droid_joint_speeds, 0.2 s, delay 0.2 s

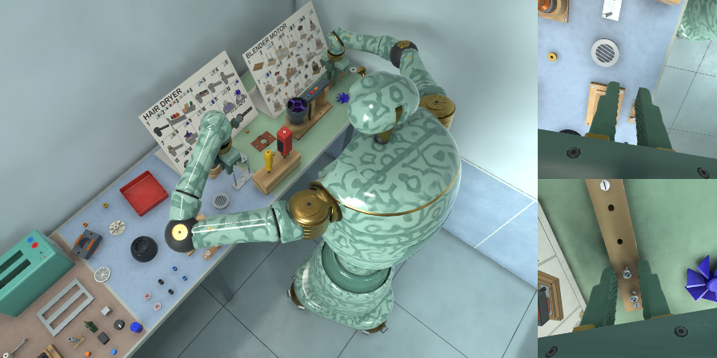R joints 89 41 -100 53 -111 86 -113, 600 -398 836, 0 0 -100, -98 -17 0, 22. L joints 96 65 -70 124 147 -133 28, 398 285 1048, 0 0 -100, -99 -16 0, 18. Torso joints 297. Base. Camera -185 541 2029, 41 -29 -86, -63 -77 -4

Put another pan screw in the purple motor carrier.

[0.00, 0.00, 0.00, 0.00, 0.00, 0.00, 0.00, 0.94, 0.00, 0.00, 0.00, 0.00, 0.00, 0.00, 0.00, 0.84, 0.000, 0.000, 0.000, 0.00]
